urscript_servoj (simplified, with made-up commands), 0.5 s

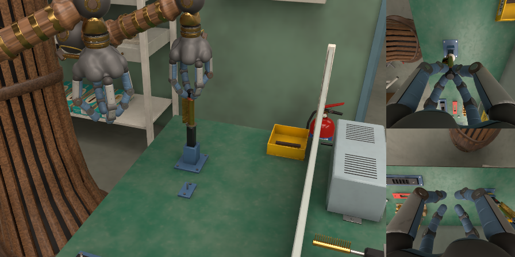R joints 30 38 -75 107 40 -113 -12, 572 -24 1074, 0 0 -100, 33 95 0, 36, tips 0 -28 179, 27 0 179, 0 28 179, -28 0 179. L joints -56 24 76 111 -26 -115 -142, 573 286 1030, 0 0 -100, 37 93 0, 19, tips 0 18 178, 20 0 178, 0 -20 178, -19 0 178. Torso joints 600. Camera 1369 -505 1550, -61 61 -50, 71 70 -1
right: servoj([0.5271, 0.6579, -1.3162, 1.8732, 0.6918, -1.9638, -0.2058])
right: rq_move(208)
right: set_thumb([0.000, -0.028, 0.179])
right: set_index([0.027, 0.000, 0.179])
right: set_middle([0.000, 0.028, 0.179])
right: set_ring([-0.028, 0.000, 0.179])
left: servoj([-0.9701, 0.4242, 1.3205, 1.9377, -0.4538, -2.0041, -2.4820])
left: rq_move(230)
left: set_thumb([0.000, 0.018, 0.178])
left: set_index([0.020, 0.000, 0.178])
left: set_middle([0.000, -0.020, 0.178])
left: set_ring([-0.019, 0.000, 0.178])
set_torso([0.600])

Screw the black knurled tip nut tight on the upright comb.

right: rq_move(209)
right: set_thumb([0.000, -0.027, 0.179])
right: set_index([0.028, 0.000, 0.178])
right: set_middle([0.000, 0.028, 0.178])
left: servoj([-0.9961, 0.4868, 1.3913, 1.9380, -0.5242, -1.9762, -2.2500])
left: rq_move(220)
left: set_thumb([0.000, 0.023, 0.178])
left: set_index([0.024, 0.000, 0.178])
left: set_middle([0.000, -0.025, 0.178])
left: set_ring([-0.024, -0.001, 0.178])
